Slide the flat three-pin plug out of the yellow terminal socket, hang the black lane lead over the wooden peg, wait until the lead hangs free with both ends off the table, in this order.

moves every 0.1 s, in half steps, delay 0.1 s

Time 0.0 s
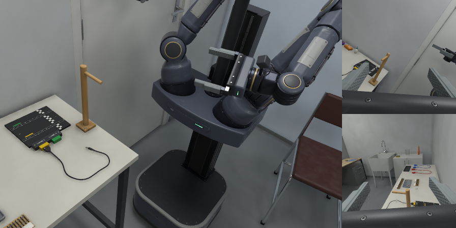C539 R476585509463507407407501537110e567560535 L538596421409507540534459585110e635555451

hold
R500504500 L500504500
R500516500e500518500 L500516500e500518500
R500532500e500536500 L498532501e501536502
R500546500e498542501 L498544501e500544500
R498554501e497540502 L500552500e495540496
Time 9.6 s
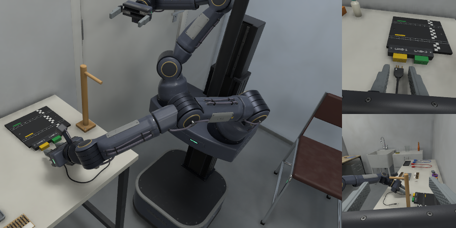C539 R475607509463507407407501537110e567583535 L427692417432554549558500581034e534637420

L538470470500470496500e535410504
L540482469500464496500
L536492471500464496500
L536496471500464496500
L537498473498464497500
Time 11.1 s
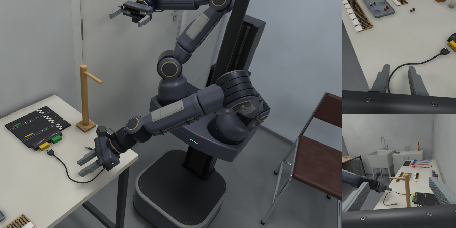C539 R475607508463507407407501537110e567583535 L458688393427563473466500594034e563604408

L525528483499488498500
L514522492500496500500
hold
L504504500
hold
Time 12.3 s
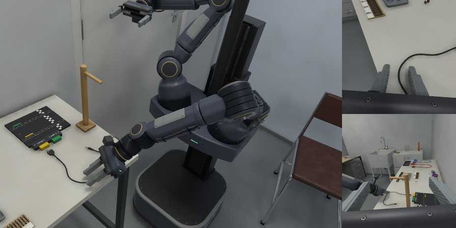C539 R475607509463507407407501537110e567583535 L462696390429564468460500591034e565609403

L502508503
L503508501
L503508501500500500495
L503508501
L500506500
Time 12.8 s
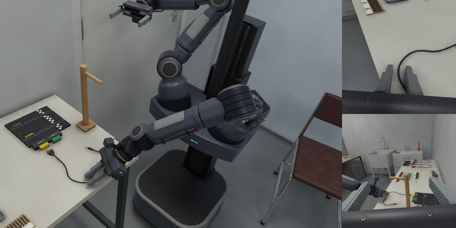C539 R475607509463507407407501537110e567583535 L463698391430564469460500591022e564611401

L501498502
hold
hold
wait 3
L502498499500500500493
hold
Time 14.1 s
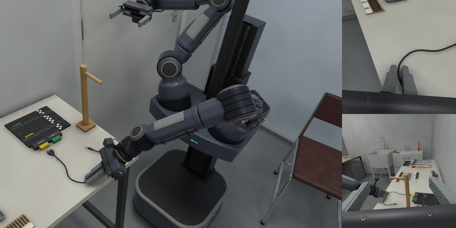C539 R475607509463507407407501537110e567583535 L463698391430564469460500591004e564611401

L503498501500500500497
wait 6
L501500502
hold
hold
L501496502
L501492502
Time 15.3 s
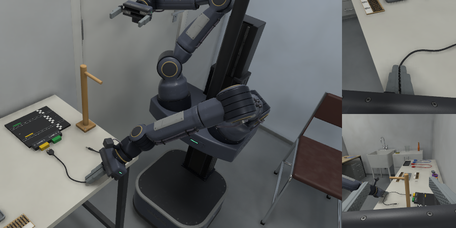C539 R475607509463507407407501537110e567583535 L463698391430564469460500591002e564611401

L501486502
L502478503
L503468505
L502460508500498500500
L504446511500496500500
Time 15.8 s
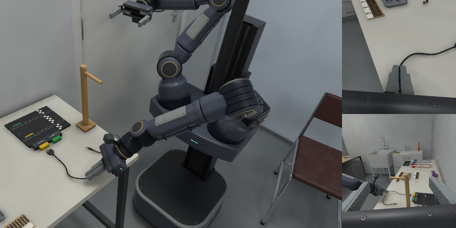C539 R475607509463507407407501537110e567583535 L463693392430564469459500591002e565608404

L505436516500496500500
L507430519500494500500
L508422525501492497500
L510416532501492497500
L510412536502492499500
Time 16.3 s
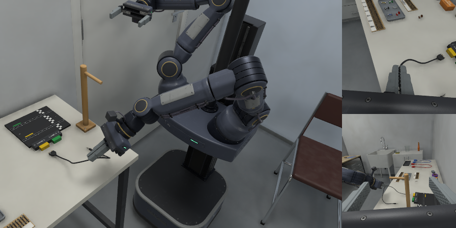C539 R475607509463507407407501537110e567583535 L464674397432565465454500589002e569595413

L510410540502490499500
L511414545501490497500
L512416551501490497500
L513422553501490497500
L514424555502490499500
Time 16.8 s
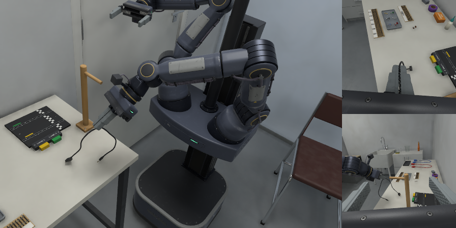C539 R475607509463507407407501537110e567583535 L467651409437566460447500585002e576586422

L513430557502490499500
L515438561502492499500
L514446562501494497500
L513454557499494498500
L513462553500494500500
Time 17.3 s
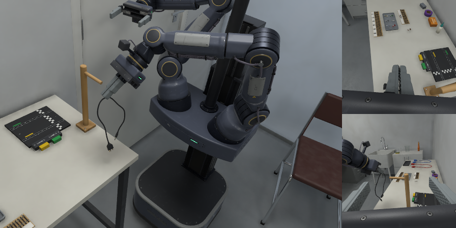C539 R475607509463507407407501537110e567583535 L470634425441568456440500580002e579581430

L511470545
L509474539500496500500
L508482528
L506488522502498499500
L504492514
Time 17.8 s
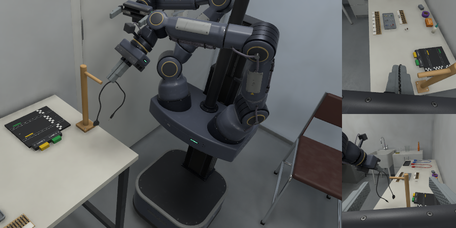C539 R475607509463507407407501537110e567583535 L473627436443568454438500578002e579579435

L502496508
hold
hold
hold
hold
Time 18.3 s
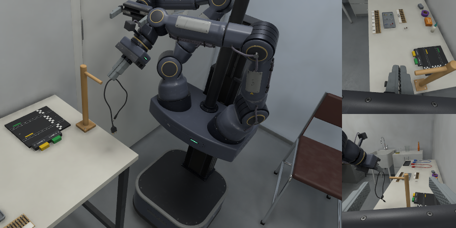C539 R475607509463507407407501537110e567583535 L473627437443568454437500578002e579579436

hold
hold
hold
L503498501
hold
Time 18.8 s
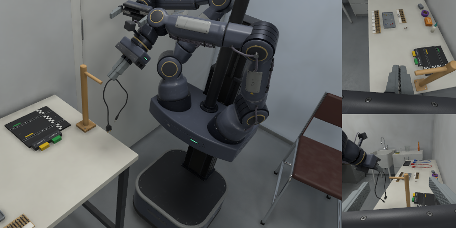C539 R475607509463507407407501537110e567583535 L473627437443568454437500578002e579579436

hold
hold
hold
hold
hold
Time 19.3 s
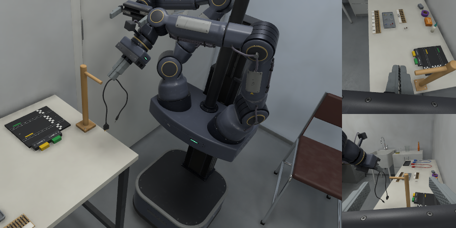C539 R475607509463507407407501537110e567583535 L473627437443568454437500578002e579579436

hold
hold
hold
hold
hold
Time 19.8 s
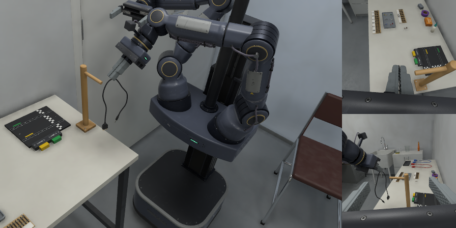C539 R475607509463507407407501537110e567583535 L473627437443568454437500578002e579579436

hold
hold
hold
L500498500
L497498502
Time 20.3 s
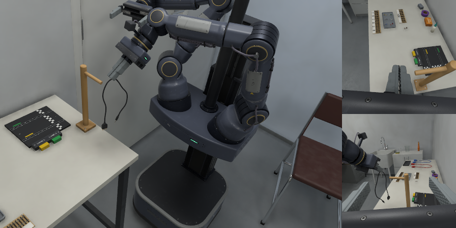C539 R475607509463507407407501537110e567583535 L473627437443568454437500578002e579579436

L492500507
L488500512
L483502515
L477502516
L473502521498500501500
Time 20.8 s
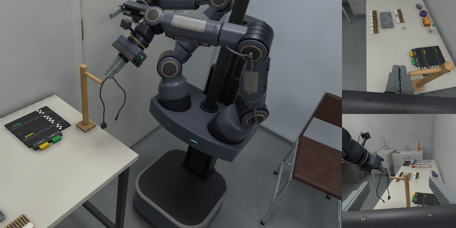C539 R475607509463507407407501537110e567583535 L469627440443568454437500578002e576580437

L469502523
L466504525
L469506523
L473508521
L476510519
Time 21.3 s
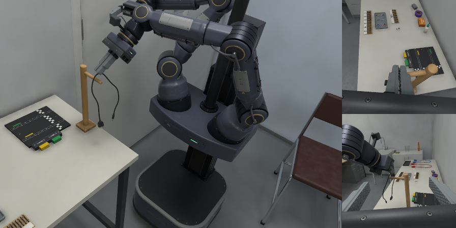C539 R475607509463507408407501538110e567583535 L460629446443568454437500578002e566583441

L481510516
L488508512
L492508507
L495508503
L498506504
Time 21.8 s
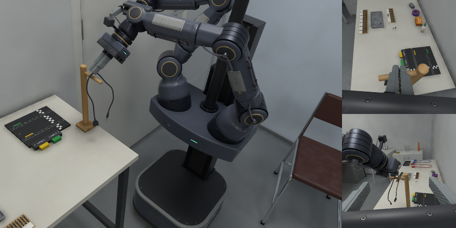C539 R475607509463507407407501537110e567583535 L456631449443568454437500578002e561586443

hold
L502500499
L502500499
hold
hold
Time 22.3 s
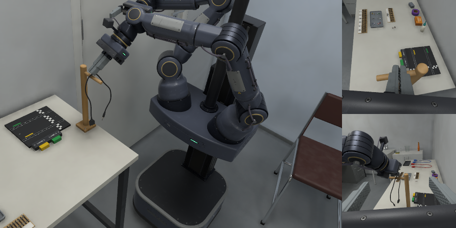C539 R475607509463507407407501537110e567583535 L455632450443568454437500578002e560586444

hold
hold
L503498501500500500522
hold
hold
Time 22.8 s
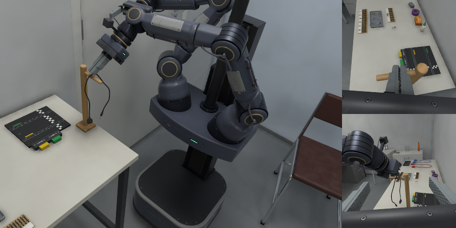C539 R475607509463507407407501537110e567583535 L455632450443568454437500578002e560586444

L502498499
hold
hold
hold
L505492501
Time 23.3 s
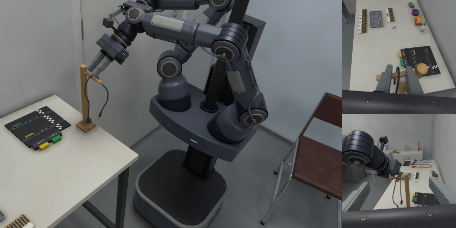C539 R475607509463507407407501537110e567583535 L455632450443568454437500578024e560586444

L508482502
L515468502
L524458502502500499500
L536454495
L549454485
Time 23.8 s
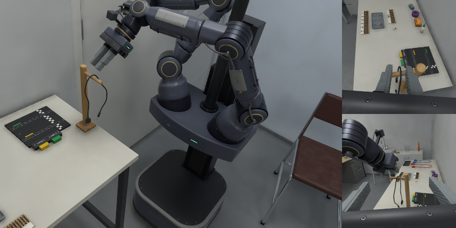C539 R475607509463507407407501537110e567583535 L459625450443568455437500578024e562585444

L561454477
L565450475
L561452477
L550464482
L535474488
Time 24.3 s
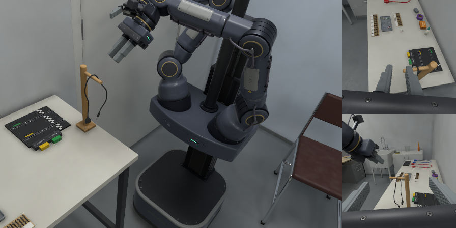C539 R475607509463507407407501537110e567583535 L474613444443568454438500578024e578578439

L521484492
L510492497
hold
L502498499
hold
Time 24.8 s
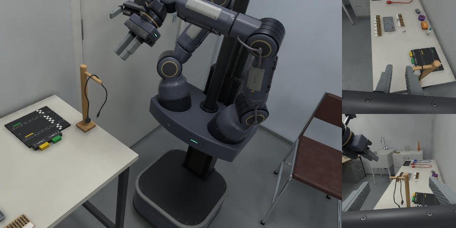C539 R475607509463507407407501537110e567583535 L478610443443569454437500578024e583577438

hold
hold
hold
hold
hold
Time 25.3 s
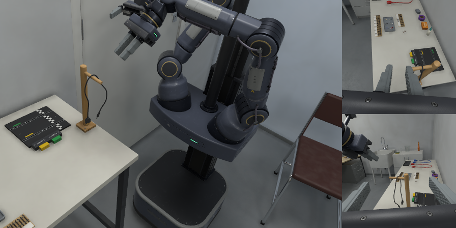C539 R475607509463507407407501537110e567583535 L478610443443569454437500578024e583577438

hold
hold
hold
hold
hold
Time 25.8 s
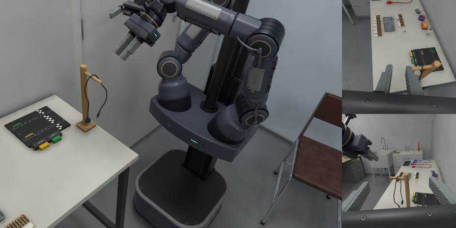C539 R475607509463507407407501537110e567583535 L478610443443569454437500578024e583577438

hold
hold
hold
hold
hold
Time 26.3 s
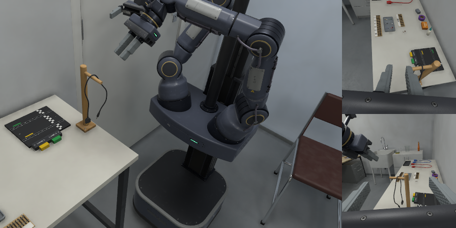C539 R475607509463507407407501537110e567583535 L478610443443569454437500578024e583577438

hold
hold
hold
hold
hold
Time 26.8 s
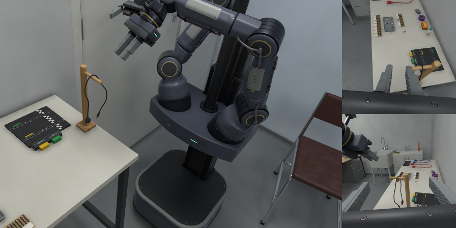C539 R475607509463507407407501537110e567583535 L478610443443569454437500578024e583577438

hold
hold
hold
hold
hold
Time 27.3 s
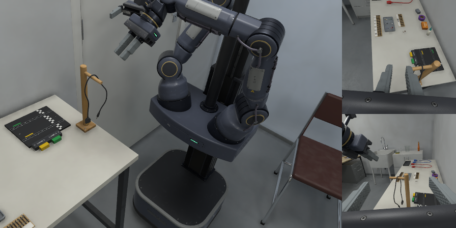C539 R475607509463507407407501537110e567583535 L478610443443569454437500578024e583577438

hold
hold
hold
hold
hold
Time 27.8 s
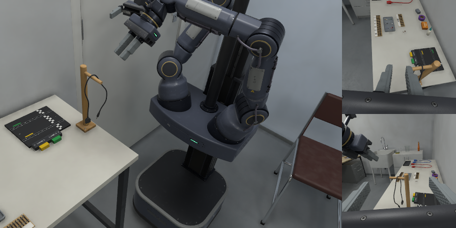C539 R475607509463507407407501537110e567583535 L478610443443569454437500578024e583577438

done
